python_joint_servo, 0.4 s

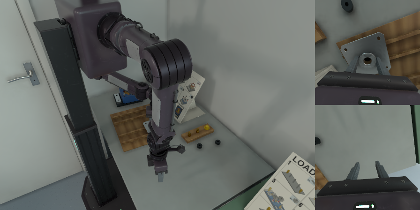R joints 40 104 -126 120 -6 -20 -72, 66 -425 835, 0 0 -100, -41 -91 0, 48. L joints 1 -5 -65 79 15 -84 104, 248 -137 794, 0 0 -100, -81 58 0, 51. Torso joints 853. Base. Camera -214 -849 1590, 43 66 -61, 83 -56 -2
right.servo_j([0.706, 1.813, -2.192, 2.100, -0.101, -0.345, -1.257])
right.gripper.move(0.048)
left.servo_j([0.011, -0.095, -1.130, 1.385, 0.263, -1.471, 1.821])
left.gripper.move(0.051)
torso.move(0.853)
base.move(0.000, 0.000, 0.000)

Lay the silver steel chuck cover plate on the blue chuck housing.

right.servo_j([0.705, 1.813, -2.194, 2.102, -0.097, -0.347, -1.258])
left.servo_j([0.029, -0.033, -1.148, 1.595, 0.277, -1.632, 1.794])
left.gripper.move(0.042)
